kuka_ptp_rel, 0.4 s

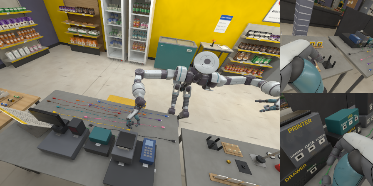R joints 88 83 -57 102 44 -42 112, 816 -586 103, 60 39 -70, 54 -84 0, 15, tips 24 33 133, 26 83 135, 9 55 93. L joints 119 112 -66 106 149 -78 1, 438 527 343, -20 -74 -64, -97 25 2, 85, tips 21 14 152, 22 -129 153, 8 -54 93. Torso joints 290. Base. Camera 1333 -503 1013, -74 -9 -67, -20 98 9

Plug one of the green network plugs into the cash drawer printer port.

R: PTP_REL {A1 -3.25, A2 -3.19, A3 -0.37, A4 -2.81, A5 -5.35, A6 2.12, A7 3.57}
R: GRIP(14.8)
L: PTP_REL {A1 0.00, A2 0.00, A3 -0.04, A4 -0.05, A5 0.02, A6 -0.02, A7 -0.05}
L: GRIP(85.2)
